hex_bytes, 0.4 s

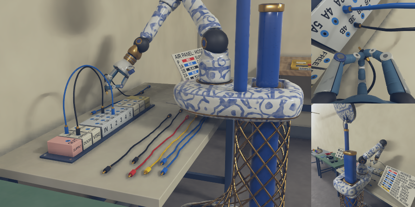R -229 374 1602, -62 73 -28, -77 -62 11, 2, tips 0 -4 140, 11 3 144, -12 1 144. Base. Camera 530, -1 27 96, 100 3 0

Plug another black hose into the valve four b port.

8DA6DD81976E74D4B5F36800800800800800800800800800800800800
